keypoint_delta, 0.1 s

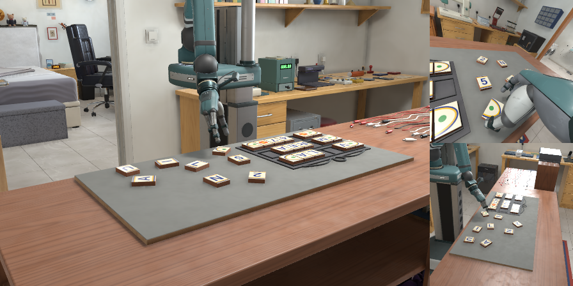R 17 317 1227, 34 94 -11, -31 0 -95, 47, tips 15 4 124, 15 89 126, 6 43 74. Base. Camera 384, 0 27 96, 100 1 0

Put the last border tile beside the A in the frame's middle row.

R499501499499500496502500504t500500500i500500500m500500500 B501500500
